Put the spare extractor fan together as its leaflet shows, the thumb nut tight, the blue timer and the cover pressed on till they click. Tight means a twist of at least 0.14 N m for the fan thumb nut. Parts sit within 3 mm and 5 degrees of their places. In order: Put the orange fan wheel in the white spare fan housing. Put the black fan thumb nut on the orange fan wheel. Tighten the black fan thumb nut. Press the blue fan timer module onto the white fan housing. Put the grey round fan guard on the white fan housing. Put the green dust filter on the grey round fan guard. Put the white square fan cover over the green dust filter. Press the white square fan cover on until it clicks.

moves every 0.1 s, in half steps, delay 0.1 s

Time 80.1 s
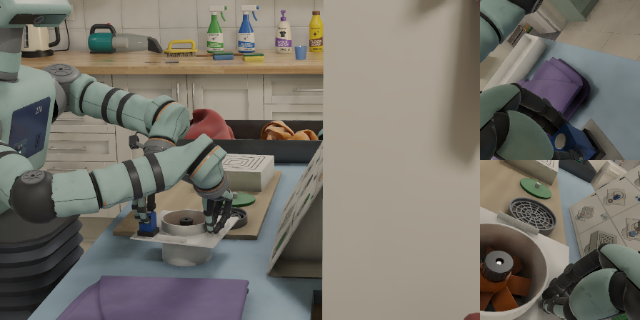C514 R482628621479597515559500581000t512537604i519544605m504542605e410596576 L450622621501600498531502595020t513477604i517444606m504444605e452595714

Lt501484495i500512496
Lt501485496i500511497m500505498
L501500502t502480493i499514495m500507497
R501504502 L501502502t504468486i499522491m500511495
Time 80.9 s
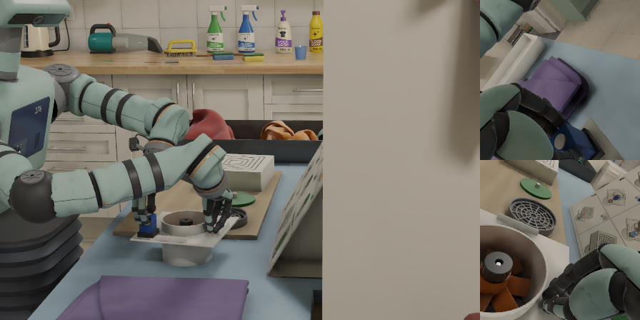C514 R482628622479597515559500581000t512537604i519544605m504541604e410596576 L450623621501600498531502595019t513477604i516445605m503444604e452596714

L502516501t504466484i501524490
Lt504467485i500523491m501511496
Lt503469486i500522491
Lt503470487m501510496
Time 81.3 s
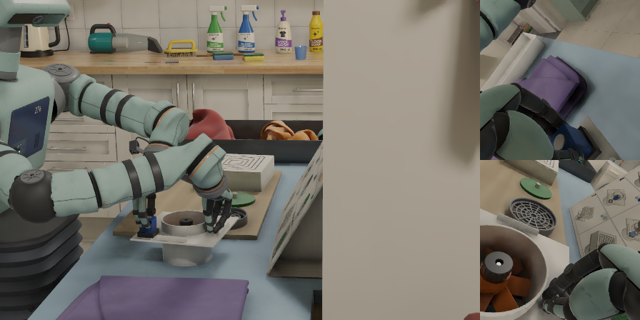C514 R482628622479597515559500581000t512537604i519544605m504541604e410597576 L450625621501600498531502595019t513477604i514445605m503444604e451596714

Li503522492
Lt501476491i499517494m500508497
R498502501500500500500 L499502502t500490497i499507498m500503499
L499498502t499500500i499500500m500499500
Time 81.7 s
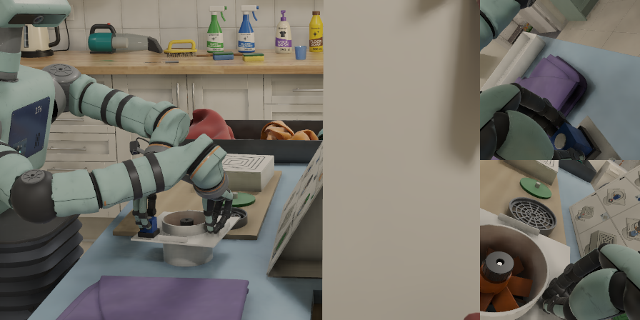C514 R482628622479597515559500581000t512537604i519544605m504541604e410596576 L451625621501600498530502595020t514477604i517444605m503444604e451596714

L501494502t500501500i500499500m500499500
R498498501 L501488502t500501500i499498500m500498500
R498486501 L499468502t500502500i499498500m500498500
R498470501 L500446506499498498500t499505500i500495500m500495500
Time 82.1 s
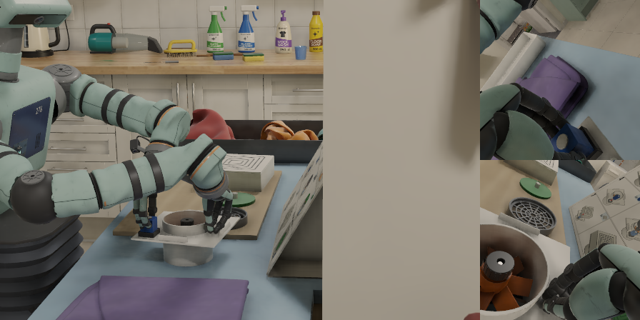C514 R482628621479597515559500581000t512537604i519544605m504542604e410596576 L451623621501600498530501595025t513479604i517442606m503442605e452596714

R489456497499502498500 L514440527499490498500t499511500i500490500m500490501
R476450490499502496500 L530448554500478500500t499514500i501486500m500485501
R462456482500502492500 L543472573501468502500t500516500i501484500m500482500e524498570
R450468470499504488500 L552496583501460502500t500517500i501483500m500481500
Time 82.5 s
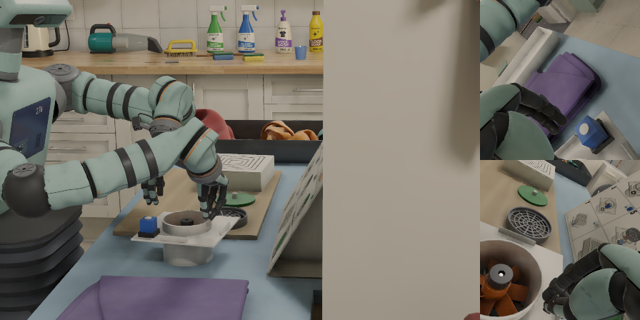C514 R479619619482597515560499580000t512537604i519544605m504543605e408592573 L456612629502600498519501598048t512491605i517430606m503430606e455589720

R444478464501506487500 L555510584501454502500t500518498i501486499m500483499
R442482464500506485500 L555516584501452502500i500489498
R440484465500504484500 L552522583502450501500t500507499
R440488463498504486500 L552526583502450501500
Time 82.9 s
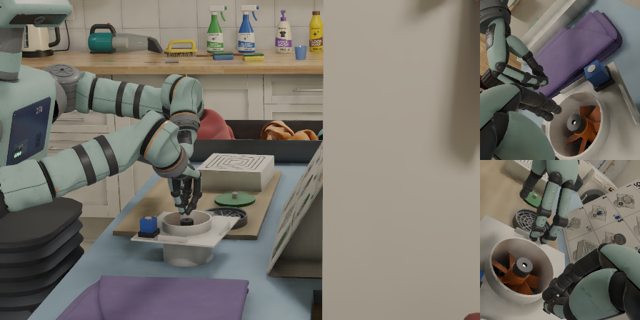C514 R468615611494599515563492577000t512537604i519544605m504543605e393591563 L468615647502600499484502599081t512509603i518413605m503411605e459591739

R442490462498506486500e419478471 L552530581501450502500i500499500
R442494462500506485500 L551532579501452502500
R444498464499504488500 L548540576502456501500
R447502467499504490500 L545546571502462499500
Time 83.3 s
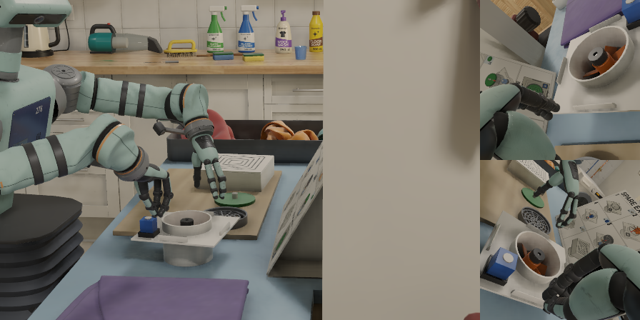C514 R455613603506599514565485575000t512537604i519544605m504543605e373586556 L480622665500600499449501586081t512511603i517411604m503410605e458593755

R460508476500502492500 L533548553502472499500e484532533
R473512485499502496500 L520544534500482500500
R486508494 L509526516
R494502500
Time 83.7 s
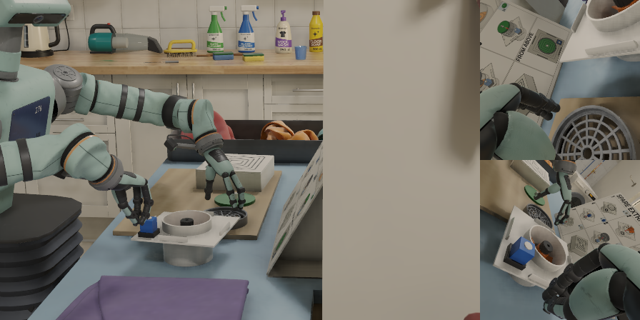C514 R448616598512598513566482573000t512537604i519544605m504543605e360581554 L486633674500600500433500574081t512511603i517411604m503410605e455599764

L499498502
hold
L498498501500498500500
Lt500502499i500497499m500499500
Lt500509496i500490495m500493497
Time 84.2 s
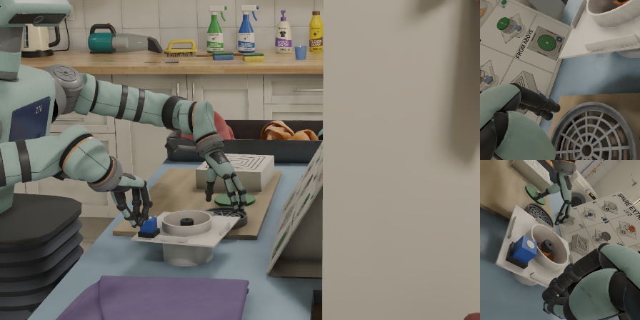C514 R448616598511598513566483573000t512537604i519544605m504543605e359581554 L487633674500600500433500574081t512511603i517411604m503410605e455599764

L497496503t500515491i500485491m500486492
Lt499517489i500482487m500485490
Lt500513489m500486489
Li500491491m501491492
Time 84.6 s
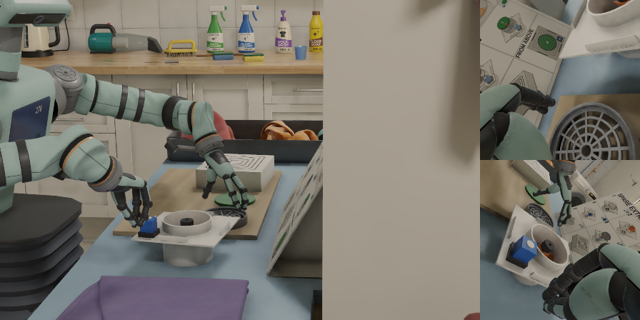C514 R448616598511598513566483573000t512537604i519544605m504543605e359581554 L486633675500600500433500574081t512524596i517398598m503399598e455599764

Li500496496
hold
L499500502m500499500
L501522502500502500500
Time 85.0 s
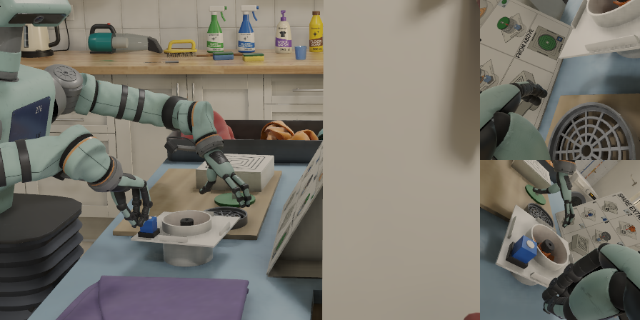C514 R448616598511598513566483573000t512537604i519544605m504543605e359581554 L486633675500600500433500574081t513531589i518390590m504390591e455599764

L501548502
L499544502
L499526502
L498510501
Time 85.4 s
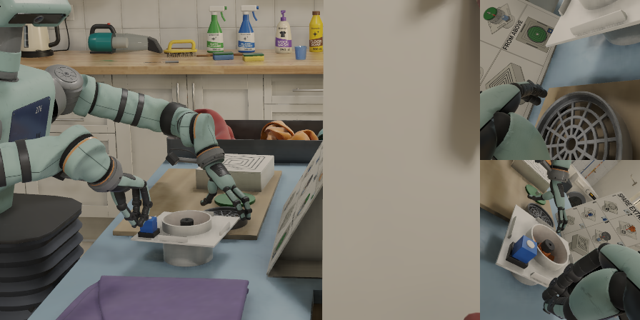C514 R448616598511598513566483573000t512537604i519544605m504543605e359581554 L487641675500600500433500575081t513531589i518390590m504389591e453604764

hold
hold
Lt500498502i500504503m500502502
Lt500493506i500509507m500508506
Lt500489509i500513510m500512509
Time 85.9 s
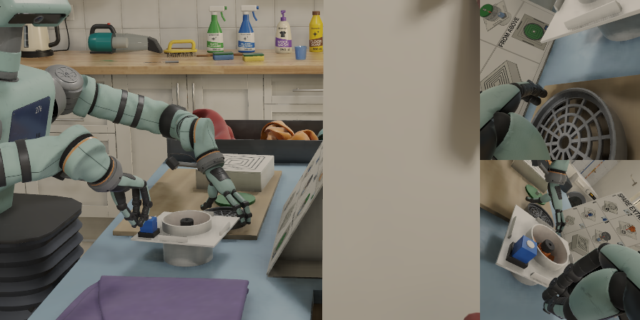C514 R448616598511598513566483573000t512537604i519544605m504543605e359581554 L487642674500600500433500575081t513531589i517390590m504390591e453605764

Li500513509m500512509
Lt500500501i500501500m500499499
Lt500502498i500502500m500496496
Lt500501498i500501499
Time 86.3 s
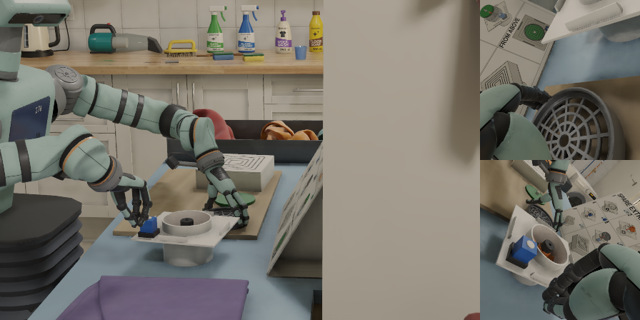C514 R448616598511598513566483573000t512537604i519544605m504543605e359581554 L487642674500600500433500575081t512524596i518399598m504400600e453605764

Lt500495502i500506503m500503501
Li500506503m500505503
hold
hold
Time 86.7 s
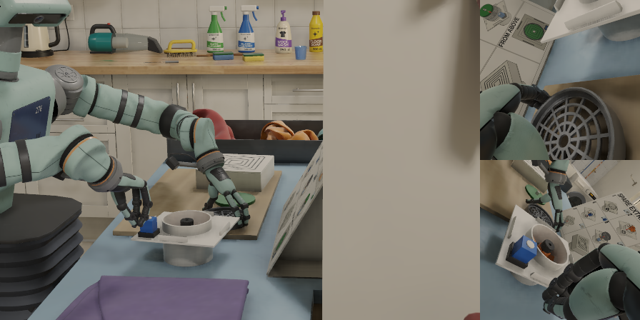C514 R448616598511598513566483573000t512537604i519544605m504543605e359581554 L487642674500600500433500575081t513524595i518401598m504399597e453605764

Lt500497502i500506503
Lt500496502i500507503m500501501
Lt500495503i500508504m500502501
Lt500493503i500509504m500503501
Lt500493503i499510504m500504501
Lt500491504i499511505m500504502
Li499512505m500504502
Lt500491504i499513505m500504502
hold
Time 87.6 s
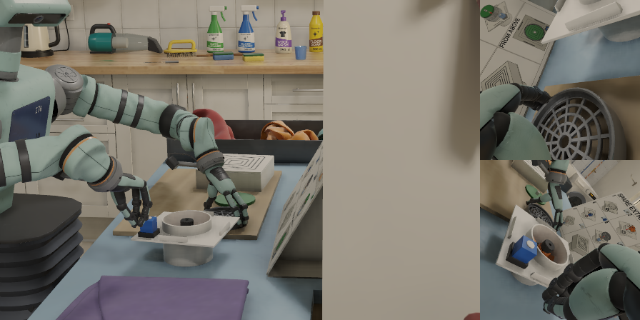C514 R448616598511598513566483573000t512537604i519544605m504543605e359581554 L487642674501600500433501575081t513520598i518402599m504403600e453605764

Lt500489504i499514505m500505501
hold
L499498502t500487504i499516505m500506501
L499478502
L498450501501504502500
L492424488500510500500
L487412475500514500500
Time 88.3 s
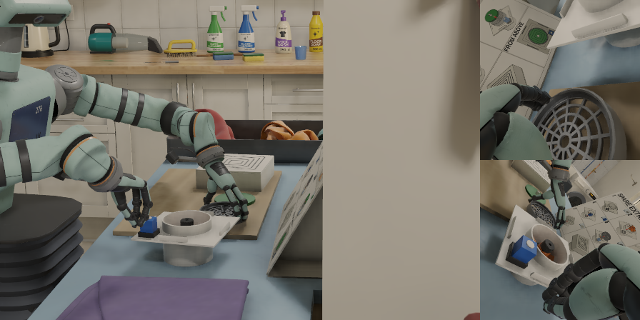C514 R448616598511598513566483573000t512537604i519544605m504543605e359581554 L487637674500600500434500575081t513519598i518402599m503403600e454602764

L479416456500516500500t498490504m501507502
R498498501 L475426441500520500500
L469442428500522500500
L465456420500522500500
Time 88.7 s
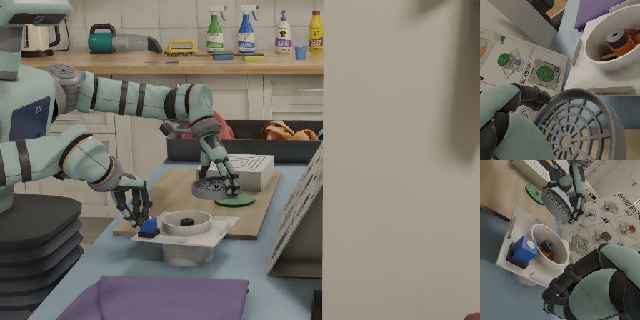C514 R448616597511598513566483573000t512537604i519544605m504543605e359581554 L483620665500600500444500583081t513519598i518403599m504403601e458592756

L464470415500522500500
L461484413498522499500
L462500415498522499500
L464516417498518499500
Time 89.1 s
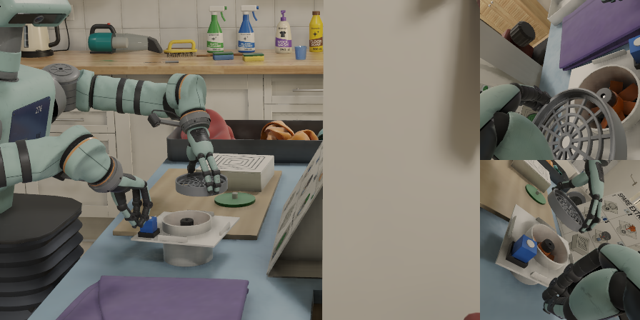C514 R448616597511598513566483573000t512537604i519544605m504543605e359581554 L474614643500600500461500592081t513520598i518403599m504404601e459588734

L472528437498512499500
L482534466498508499500
L492526486498504501500t499490504
hold
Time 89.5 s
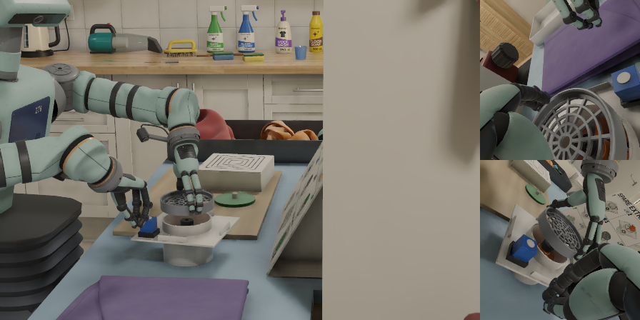C514 R448616597511598513566483573000t512537604i519544605m504543605e359581554 L469620631500600500469500595081t512520598i518403599m504404601e457591726

hold
Ri499498500 L499496502499500498500
hold
Ri499498499
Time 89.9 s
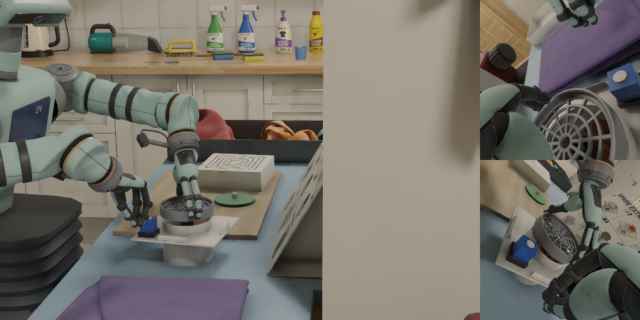C514 R448616597511598513566483573000t512537604i519544606m504543605e359581554 L469621631500600500470500595081t512520598i518403599m504404601e456592725

L497502503498500501500t500490503
L497510503496502499500
L497512503
L499512502
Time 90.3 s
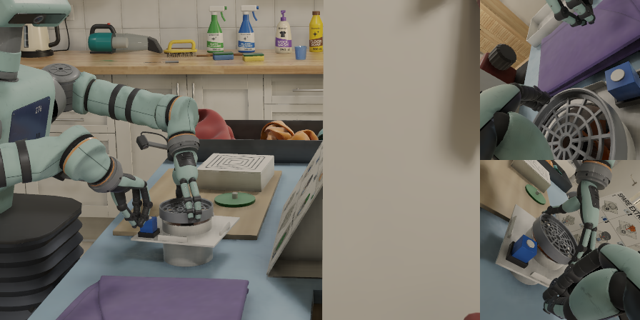C514 R448616597511598513566483573000t512537604i518544605m504543605e359581554 L469623631501600498471502596081t514519598i518403599m504404601e456594726

L499512502
Rt500502498 L499510502
hold
Rt500502499
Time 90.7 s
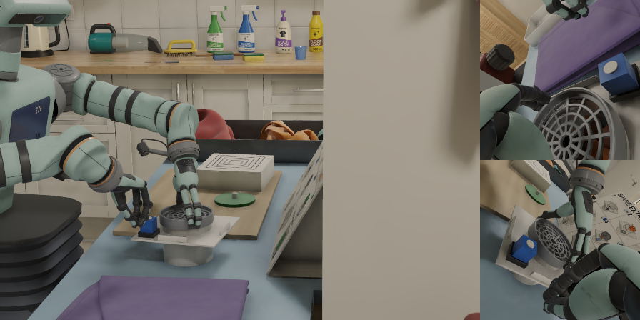C514 R448616597511598513566483573000t512537604i518544605m504543605e359581554 L469626631501600498471502596081t514519598i518403599m504404601e456595726

L497496503
Lt497492503m501508502
L499498502i499513505m501507502
L499496502t499497502i500505503m500503501
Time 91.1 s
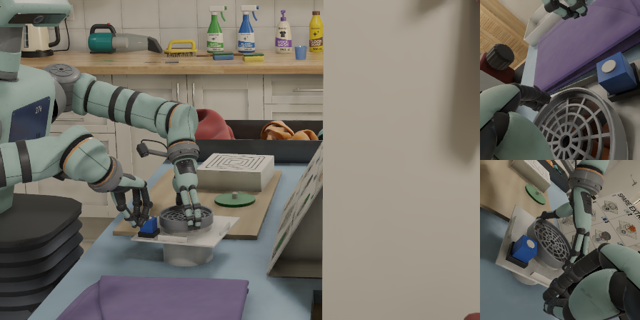C514 R448616597511598513566483573000t512537604i518544605m504543605e359581554 L469626631501600498471502596081t513519598i518403599m504404601e456595726

L499492502t501500500i500499500m500500499
Rt501503499 L499468502t500501499i500500499m500499499
L499442502t500501499i500499499m500498499
L497452503t501502498i500499498m500498498
